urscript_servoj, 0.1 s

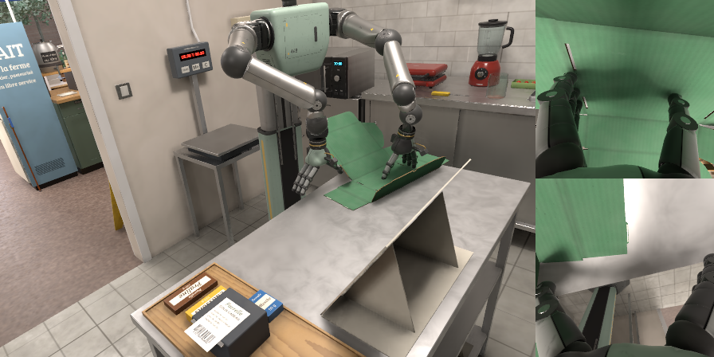R joints 85 41 -119 99 -58 -9 -125, 484 -242 899, 1 0 -100, 2 -100 0, 126, tips 0 -103 125, 23 102 129, 0 103 129, -23 102 129. L joints 81 -3 -129 44 -63 28 -126, 573 75 880, -20 3 -98, 2 -100 -3, 126, tips 0 75 145, 23 -74 147, 0 -74 147, -23 -74 147. Torso joints 885. Base. Camera 1394 -991 1516, -78 45 -44, 55 83 -11
servoj([1.4757, 0.7129, -2.0686, 1.7200, -1.0166, -0.1619, -2.1833]) # right
rq_move(0) # right
set_thumb([0.000, -0.103, 0.125]) # right
set_index([0.023, 0.102, 0.129]) # right
set_middle([0.000, 0.103, 0.129]) # right
set_ring([-0.023, 0.102, 0.129]) # right
servoj([1.4067, -0.0577, -2.2562, 0.7622, -1.1056, 0.4930, -2.1924]) # left
rq_move(0) # left
set_thumb([0.000, 0.075, 0.145]) # left
set_index([0.023, -0.074, 0.147]) # left
set_middle([0.000, -0.074, 0.147]) # left
set_ring([-0.023, -0.074, 0.147]) # left
set_torso([0.885])
set_base([0.000, 0.000, 0.0000])

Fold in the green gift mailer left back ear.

servoj([1.4800, 0.6333, -2.0388, 1.6811, -1.0525, -0.1367, -2.1330]) # right
rq_move(1) # right
set_thumb([0.000, -0.103, 0.124]) # right
set_index([0.023, 0.103, 0.129]) # right
set_ring([-0.023, 0.103, 0.129]) # right
servoj([1.3895, -0.0554, -2.2615, 0.7410, -1.0850, 0.5182, -2.2158]) # left
set_thumb([0.000, 0.071, 0.146]) # left
set_index([0.023, -0.052, 0.153]) # left
set_ring([-0.023, -0.073, 0.147]) # left
set_base([0.000, 0.000, -0.0002])
